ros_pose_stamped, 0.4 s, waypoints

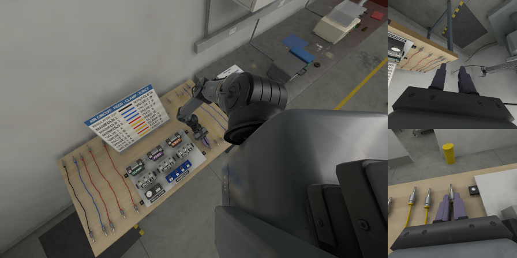R 83 -341 20, -56 60 -57, 74 68 -1, 12. L 301 276 216, 68 -1 -73, 18 97 16, 31. Base. Head -87 67. Camera 163 -58 966, 2 -39 -92, -100 -5 0
right_pose: {position: {x: 0.0829, y: -0.3406, z: 0.0202}, orientation: {x: -0.357, y: -0.812, z: -0.184, w: 0.424}}
right_gripper: {position: 0.0124}
left_pose: {position: {x: 0.3012, y: 0.2764, z: 0.2159}, orientation: {x: 0.116, y: 0.922, z: 0.040, w: 0.366}}
left_gripper: {position: 0.0312}
base: {forward: 0.0000, left: 0.0000, turn_left: 0.000}
head: {pan: -1.519, tilt: 1.173}

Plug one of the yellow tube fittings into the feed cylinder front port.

right_pose: {position: {x: 0.1466, y: -0.3529, z: 0.1198}, orientation: {x: -0.202, y: -0.920, z: -0.179, w: 0.283}}
right_gripper: {position: 0.0000}
left_pose: {position: {x: 0.3014, y: 0.2764, z: 0.2156}, orientation: {x: 0.116, y: 0.922, z: 0.040, w: 0.366}}
base: {forward: 0.0001, left: 0.0000, turn_left: 0.000}
